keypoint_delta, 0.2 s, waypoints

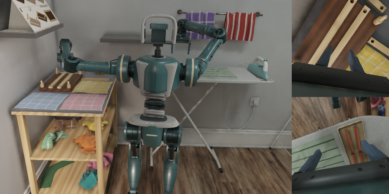R 268 409 1858, 0 100 0, -99 0 10, 110. L -578 538 1787, -17 94 28, 93 6 37, 44. Base. Camera 660, 1 39 92, 100 -3 0

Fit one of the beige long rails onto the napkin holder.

R500500500 L491504503519502487514504502 B500500500
